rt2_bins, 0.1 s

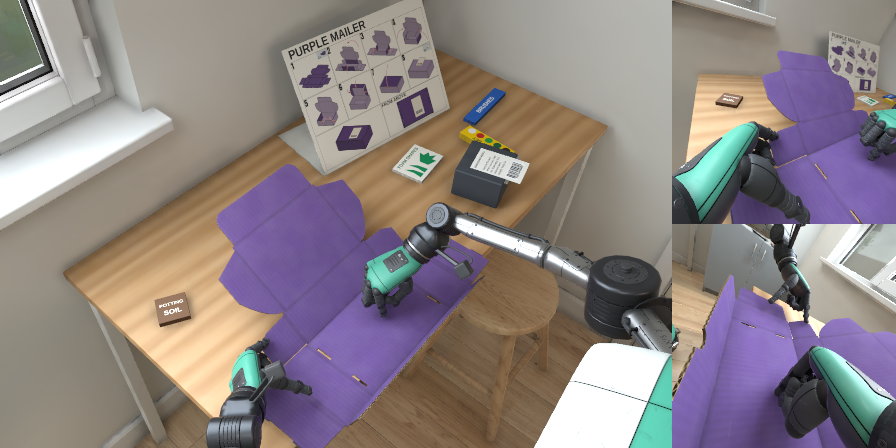R 613 -209 15, -3 14 -99, 22 97 14, 0, tips 21 44 80, 18 45 123, 6 44 75, -10 40 66, -22 39 59. L 609 12 40, 4 -74 -67, -100 -3 -2, 74, tips 15 12 123, 13 -111 121, 7 -44 75, -10 -40 66, -21 -39 60. Base. Camera 95 282 1014, 55 -41 -73, -59 -81 0

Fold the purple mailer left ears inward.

0 128 128 128 128 128 128 255 128 128 128 128 128 128 128 128 128 128 128 128 128 128 128 120 120 132 128 129 130 65 128 128 128 128 128 128 128 128 128 128 128 128 128 128 128 128 128 128
